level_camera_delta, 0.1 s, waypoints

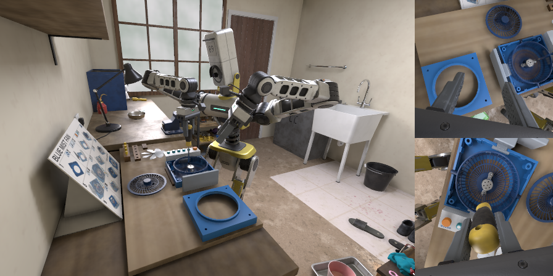R -75 301 838, 0 100 0, -53 0 -85, 32. L 52 232 620, -54 84 5, 9 0 100, 56. Base. Camera 514, 1 36 93, 100 -3 0

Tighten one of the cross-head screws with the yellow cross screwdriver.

R499507500500608500468 L499501499500500500500
